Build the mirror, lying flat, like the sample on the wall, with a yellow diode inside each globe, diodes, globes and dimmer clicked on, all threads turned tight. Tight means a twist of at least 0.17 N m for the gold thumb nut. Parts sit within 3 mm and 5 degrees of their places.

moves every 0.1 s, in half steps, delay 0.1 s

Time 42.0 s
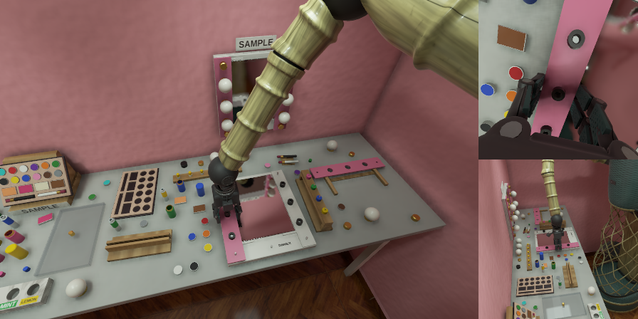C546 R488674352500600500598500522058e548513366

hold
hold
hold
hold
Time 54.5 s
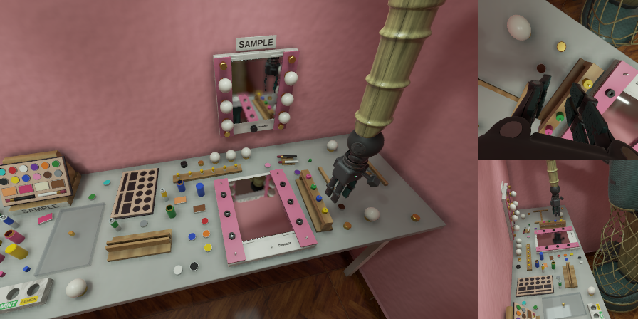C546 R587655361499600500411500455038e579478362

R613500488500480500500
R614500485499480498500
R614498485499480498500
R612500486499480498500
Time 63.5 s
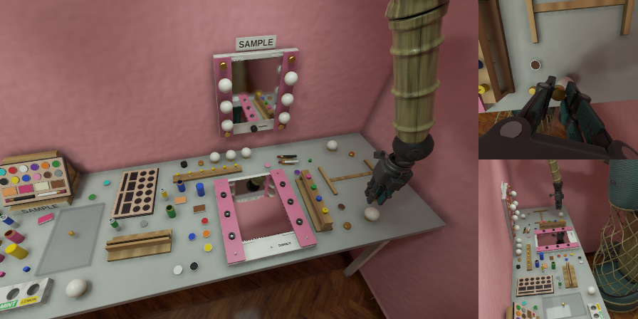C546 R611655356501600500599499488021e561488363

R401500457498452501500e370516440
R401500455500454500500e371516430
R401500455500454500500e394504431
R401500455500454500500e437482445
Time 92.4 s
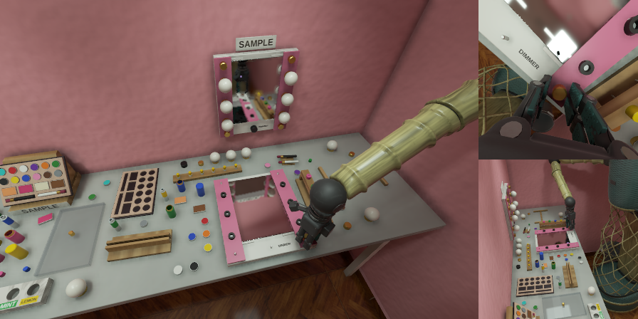C546 R555672329500600500568500573036e653554365

R498498499498392501500e466458520
R498500499498392501500
R500500500500394500500
R500498500500394500500e449450520
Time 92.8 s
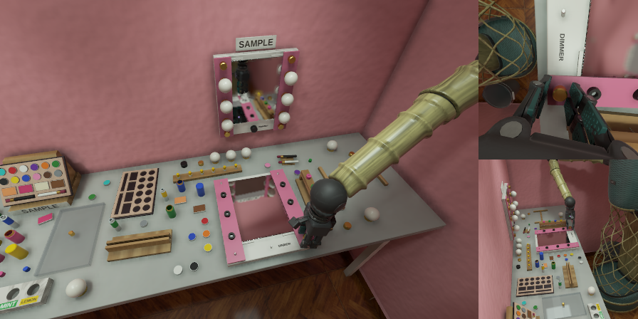C546 R555672329500600500494500600036e646545369

R500498500500394500500
R498498501500392500500e439444519
R498498501500392500500
R499498498500394500500e423440515
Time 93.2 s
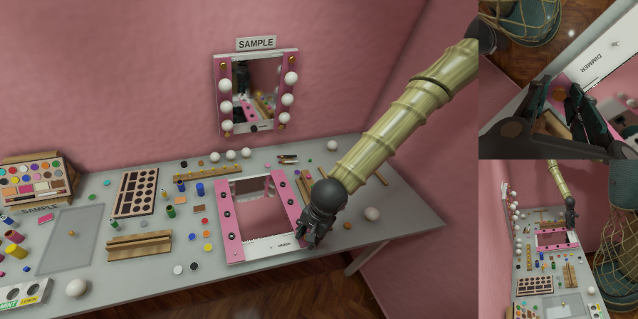C546 R555672329499600500424499565036e634534373

R499498498500394500500
R500500500499394498500e399436509
R498500501499394498500
R498498501500392500500
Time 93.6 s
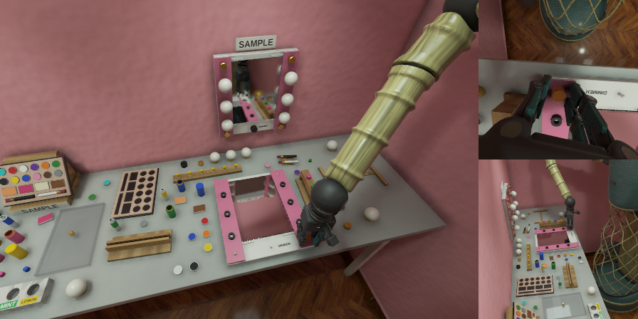C546 R555672329499600500400499491036e616521376

R500498500500394500500e375438491
R500498500500394500500
R500498500500394500500e371452477
R500498500501394498500e379460473
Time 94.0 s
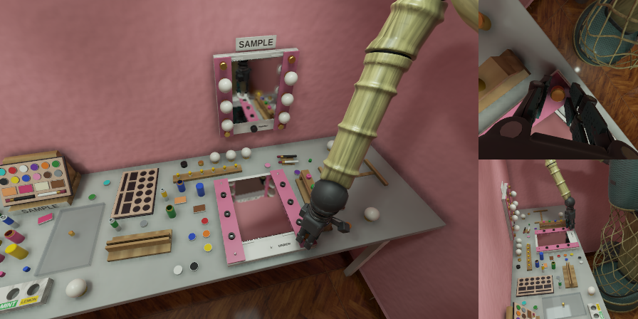C546 R555671329499600500438499421036e589507375

R500500500501402498500
R500500500500438500500
R499498498500478500500
hold
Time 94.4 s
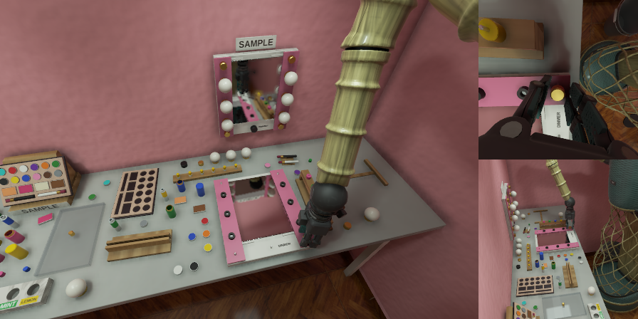C546 R555671329500600500491500400036e569501370

R500500500500502500464
hold
hold
hold
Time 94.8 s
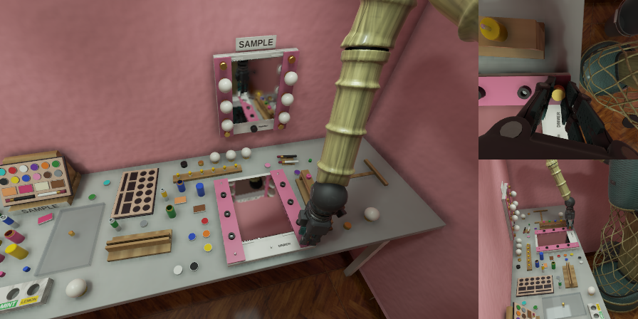C546 R555671329500600500491500400022e568501369

R501500498500508500500
R501500498500544500500
R501500498500584500500e588524526
R501500498500604500500
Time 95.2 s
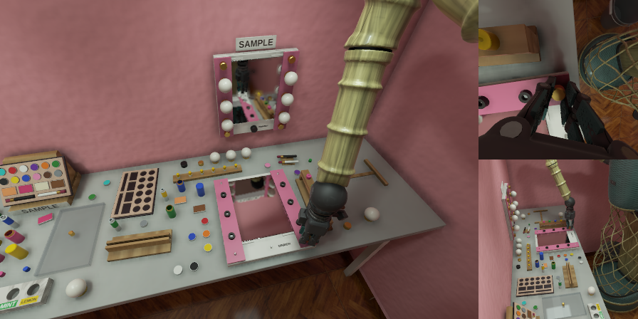C546 R555671330500600500470500405021e572502370

R501500498500610500500e632548526
R501500496500610500500
R501500496501608502500e639564514
R501500496501610502500e635570507
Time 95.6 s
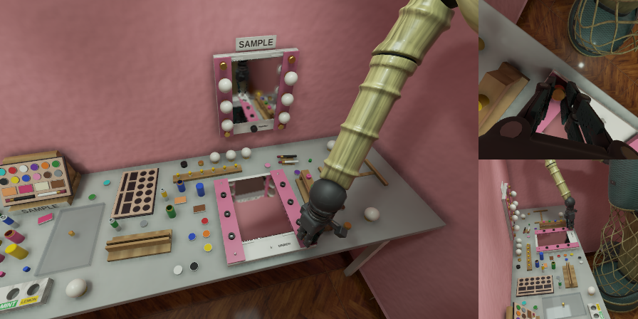C546 R555671330500600501411501455021e596511376

R501500496498610501500e626572499
R501500496498608501500
R501500496499608502500
R501500496501610502500e593570485
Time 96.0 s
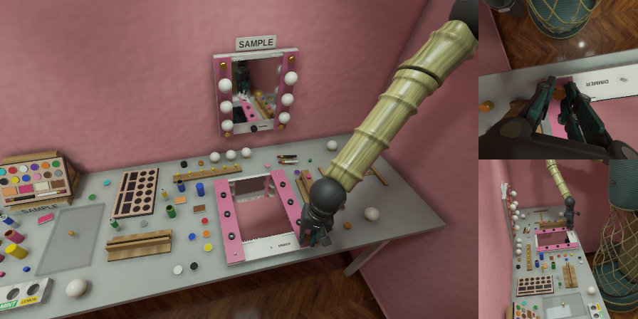C546 R555671330500600500406500533021e621525376

R501500496500610500500
R501500496498610501500e571562479
R501500496500608500500
R500500494500608500500e556556478
